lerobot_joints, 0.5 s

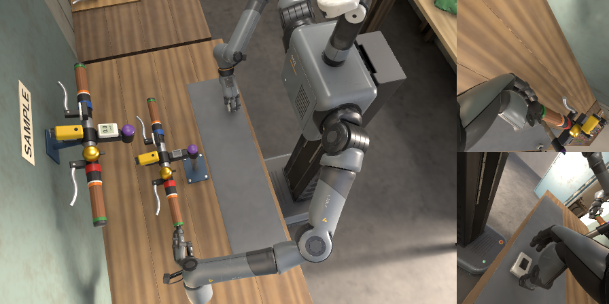R joints -24 83 -25 134 88 -39 -69, 255 -250 909, 1 0 -100, 0 100 0, 66, tips 17 6 123, 27 88 125, 6 88 125, -13 40 66. L joints 34 60 -37 68 121 -73 72, 589 289 1025, -7 -100 -7, -26 -5 97, 26, tips 17 -26 123, 25 -68 124, 6 -68 125, -14 -43 57. Torso joints 819. Base. Camera 521 539 2210, -13 -39 -91, -97 25 3
{"right_j1.pos": -24.1, "right_j2.pos": 83.2, "right_j3.pos": -25.2, "right_j4.pos": 134.0, "right_j5.pos": 88.5, "right_j6.pos": -39.0, "right_j7.pos": -68.9, "right_grip.pos": 69, "right_thumb_x.pos": 16.7, "right_thumb_y.pos": 5.6, "right_thumb_z.pos": 123.4, "right_index_x.pos": 27.3, "right_index_y.pos": 88.1, "right_index_z.pos": 124.8, "right_middle_x.pos": 5.6, "right_middle_y.pos": 88.0, "right_middle_z.pos": 124.7, "right_ring_x.pos": -13.1, "right_ring_y.pos": 40.0, "right_ring_z.pos": 66.5, "left_j1.pos": 34.1, "left_j2.pos": 59.7, "left_j3.pos": -37.4, "left_j4.pos": 67.5, "left_j5.pos": 121.5, "left_j6.pos": -72.8, "left_j7.pos": 71.7, "left_grip.pos": 27, "left_thumb_x.pos": 16.9, "left_thumb_y.pos": -25.5, "left_thumb_z.pos": 123.1, "left_index_x.pos": 25.4, "left_index_y.pos": -68.0, "left_index_z.pos": 124.4, "left_middle_x.pos": 5.6, "left_middle_y.pos": -67.6, "left_middle_z.pos": 124.7, "left_ring_x.pos": -13.6, "left_ring_y.pos": -43.2, "left_ring_z.pos": 56.6, "t1.pos": 819.0, "forward.pos": 0.0, "left.pos": 0.0, "turn_left.pos": 0.0}

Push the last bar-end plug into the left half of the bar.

{"right_j1.pos": -24.1, "right_j2.pos": 83.2, "right_j3.pos": -25.2, "right_j4.pos": 133.9, "right_j5.pos": 88.5, "right_j6.pos": -39.0, "right_j7.pos": -69.0, "right_grip.pos": 69, "right_thumb_x.pos": 16.8, "right_thumb_y.pos": 5.5, "right_thumb_z.pos": 123.4, "right_index_x.pos": 27.2, "right_index_y.pos": 87.9, "right_index_z.pos": 124.7, "right_middle_x.pos": 5.6, "right_middle_y.pos": 88.0, "right_middle_z.pos": 124.6, "right_ring_x.pos": -13.1, "right_ring_y.pos": 40.0, "right_ring_z.pos": 66.6, "left_j1.pos": 30.3, "left_j2.pos": 58.2, "left_j3.pos": -34.4, "left_j4.pos": 66.8, "left_j5.pos": 126.0, "left_j6.pos": -71.0, "left_j7.pos": 70.2, "left_grip.pos": 11, "left_thumb_x.pos": 18.0, "left_thumb_y.pos": -35.4, "left_thumb_z.pos": 121.2, "left_index_x.pos": 24.9, "left_index_y.pos": -61.7, "left_index_z.pos": 123.3, "left_middle_x.pos": 5.6, "left_middle_y.pos": -61.8, "left_middle_z.pos": 122.6, "left_ring_x.pos": -13.5, "left_ring_y.pos": -43.3, "left_ring_z.pos": 56.6, "t1.pos": 819.2, "forward.pos": 0.0, "left.pos": 0.0, "turn_left.pos": 0.0}
